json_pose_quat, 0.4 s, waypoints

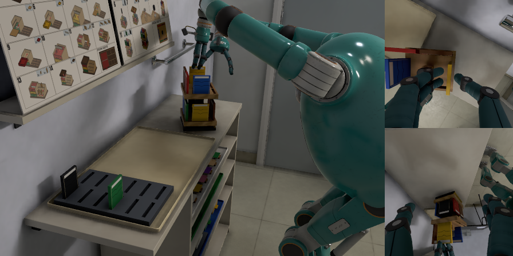R 620 -221 173, -14 55 -82, -97 -23 1, 126, tips 0 -75 146, 12 74 147, -12 74 147. L 606 -25 236, 10 16 -98, 63 -78 -6, 19, tips 0 19 145, 12 -18 147, -12 -18 146. Base. Camera -140 1273 611, 46 -79 -40, -86 -51 3
{"right": {"position": [0.620, -0.221, 0.173], "rotation": [0.181, -0.749, 0.593, 0.235], "gripper": 0.126, "thumb": [0.000, -0.075, 0.146], "index": [0.012, 0.074, 0.147], "middle": [-0.012, 0.074, 0.147]}, "left": {"position": [0.606, -0.025, 0.236], "rotation": [0.060, -0.939, -0.329, -0.077], "gripper": 0.019, "thumb": [0.000, 0.019, 0.145], "index": [0.012, -0.018, 0.147], "middle": [-0.012, -0.018, 0.146]}, "base": [0.000, 0.000, 0.000]}

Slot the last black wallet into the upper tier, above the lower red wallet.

{"right": {"rotation": [0.181, -0.749, 0.593, 0.234]}, "left": {"position": [0.615, 0.044, 0.261], "rotation": [0.098, -0.897, -0.423, -0.083], "index": [0.012, -0.017, 0.147]}}
